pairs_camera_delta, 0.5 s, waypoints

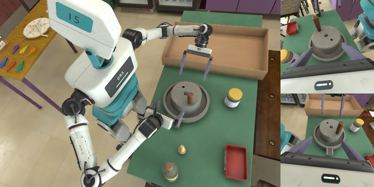R 155 77 980, 48 -25 84, 85 36 -38, 128. L 303 -106 1103, -21 94 26, -89 -30 35, 128. Base. Camera 1083, -18 -51 -84

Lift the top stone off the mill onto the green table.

R: position x=+51 y=+9 z=+82 rotation rx=-4.5 ry=+0.2 rz=+6.0 | L: position x=+27 y=+38 z=+36 rotation rx=+7.1 ry=+8.0 rz=+4.8 | base forward=+0 left=+0 turn_left=+0.0
